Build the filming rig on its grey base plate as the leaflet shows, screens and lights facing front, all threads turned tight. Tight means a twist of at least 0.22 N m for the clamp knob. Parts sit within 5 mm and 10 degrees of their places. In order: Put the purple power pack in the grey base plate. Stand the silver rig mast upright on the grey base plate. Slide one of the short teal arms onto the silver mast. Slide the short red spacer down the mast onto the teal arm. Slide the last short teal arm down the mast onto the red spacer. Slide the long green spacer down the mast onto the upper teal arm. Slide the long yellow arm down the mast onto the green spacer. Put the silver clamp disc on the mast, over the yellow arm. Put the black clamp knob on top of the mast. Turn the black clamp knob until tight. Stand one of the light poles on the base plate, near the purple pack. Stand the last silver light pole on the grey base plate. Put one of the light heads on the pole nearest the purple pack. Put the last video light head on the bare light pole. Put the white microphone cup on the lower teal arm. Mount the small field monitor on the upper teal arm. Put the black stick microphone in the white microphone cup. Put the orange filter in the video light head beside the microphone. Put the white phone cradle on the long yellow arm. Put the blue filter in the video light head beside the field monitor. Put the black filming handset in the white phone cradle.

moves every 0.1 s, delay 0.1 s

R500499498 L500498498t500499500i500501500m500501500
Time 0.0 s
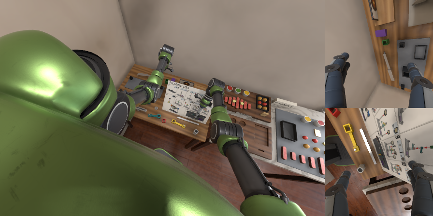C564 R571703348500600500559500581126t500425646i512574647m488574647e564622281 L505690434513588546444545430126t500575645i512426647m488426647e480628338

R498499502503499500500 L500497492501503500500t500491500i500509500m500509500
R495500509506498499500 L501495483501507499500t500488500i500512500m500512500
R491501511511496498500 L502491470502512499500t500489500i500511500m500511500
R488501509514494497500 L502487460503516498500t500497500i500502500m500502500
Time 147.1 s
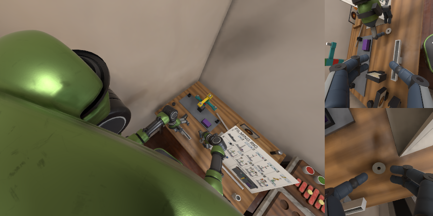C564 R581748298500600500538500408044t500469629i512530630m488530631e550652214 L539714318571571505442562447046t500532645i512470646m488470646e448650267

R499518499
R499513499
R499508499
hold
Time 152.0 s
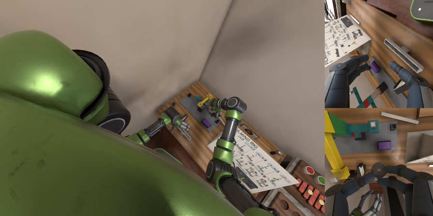C564 R583691336499600501563501422011t500483629i512521632m488503625e562647243 L540716315568569475440571536046t500532645i512470646m488470646e447650268

R502461553501489500500 L501501497511519499500
R502468554501488500500 L501501498510518498500
R502479550500489499500t500514492i500476486 L501501497508515498500
R502490544500490499500 L500500497507512499500
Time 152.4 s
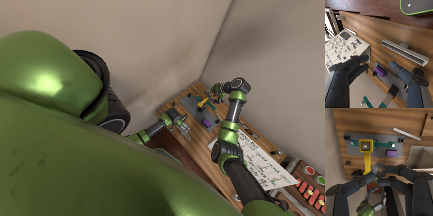C564 R584677356499600500574501433011t500484629i512521633m488503625e568637262 L541716314562572469454566560046t500532645i512470646m488470646e447650268

R501499531501493499500 L500500498505508499500
R501505519501496500500
R500505509501498500500
R500503504
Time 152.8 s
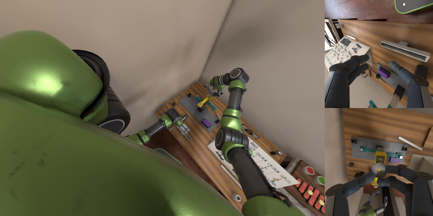C564 R585676367500600500579500439011t500484629i512521633m488503625e571627274 L541717313560573467460563567046t500532645i512470646m488470646e447650268

hold
L500499499
hold
hold
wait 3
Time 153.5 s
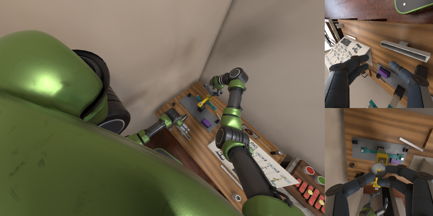C564 R585677368500600501580501439011t500484629i512521633m488503625e571626275 L541717313560573467460563567046t500532645i512470646m488470646e447650268

R502503498502500497500
R504506498504500495500t500513493i500476485
R504509498506500494500
R504508498506500494500
R503505498505499496500
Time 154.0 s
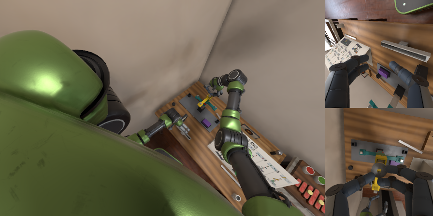C564 R586679368503600503580499439011t500484630i512521633m488503625e570628273 L541717313560573467460563567046t500532645i512470646m488470646e447650268

R502504499503500497500
R501504499
R500506499
R500506499
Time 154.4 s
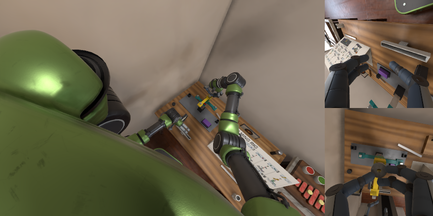C564 R587681368508599509580499440011t500483630i512521632m488503625e569630271 L541717313560573467460563567046t500532645i512470646m488470646e447650268

R500506499
R500506499
R500506498
hold
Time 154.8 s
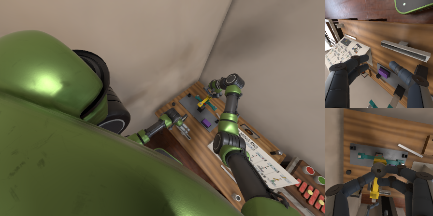C564 R587683368508599508580498440011t500483630i512521632m488503625e569630270 L541717313560573467460563567046t500532645i512470646m488470646e447650268

hold
hold
hold
R500502499
R500505499
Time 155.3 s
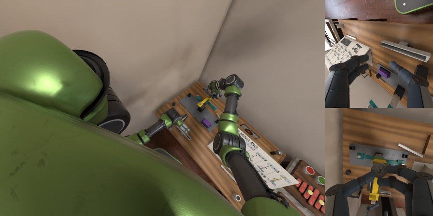C564 R587685368508599508580498439011t500483630i512521632m488503625e569630270 L541717313560573467460563567046t500532645i512470646m488470646e447650268

R500506499
R499505499
hold
hold
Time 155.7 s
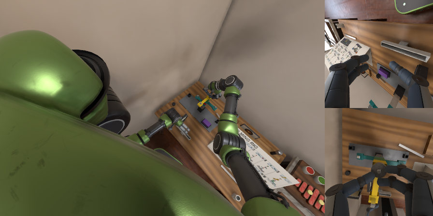C564 R587686368508599509580498439011t500483630i512521632m488503625e569630270 L541717313560573467460563567046t500532645i512470646m488470646e447650268

hold
Rt500508497i500487494 Lt500508500i500491500m500491500
R500500498t500500501i500499500 Lt500510500i500489500m500489500
Rt500498500i500501500m500502500
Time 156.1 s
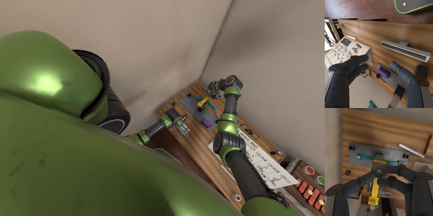C564 R587687368508599509580499439011t500483630i512521632m488503625e569630271 L541717313560573467460563567052t500535645i512466646m488466646e447650268

R500499498t500497500i500503500m500503500 L500499500i500495500
R499493498t500495500i500505500m500505501 L501499505502503502500
R499485497t500491500i500508499m500514502 L502498512506506503500
R499476495t500486499i500513502m500523504 L502499524509510505500
